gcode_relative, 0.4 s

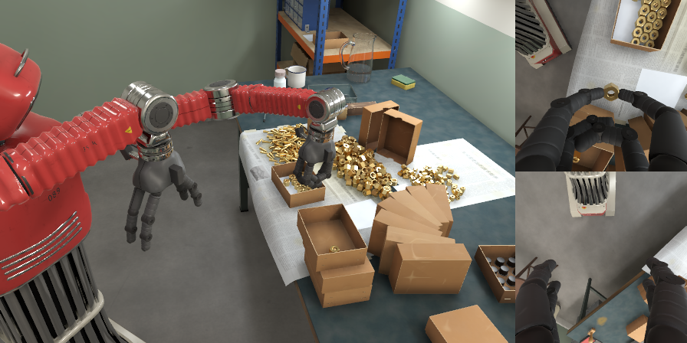R 464 85 307, 0 0 -100, 0 100 0, 126, tips 18 -74 147, 18 74 147, -18 74 147, -18 -74 147. L 572 504 163, -6 -5 -100, 45 89 -7, 16, tips 18 30 140, 18 -3 143, -18 10 125, -18 -19 97. Camera 964 -361 871, -45 69 -58, 84 54 0

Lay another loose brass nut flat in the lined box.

T2 G91 G1 X-21.6 Y23.8 Z-12.0 A0.1 B0.0 C15.8 S1.6
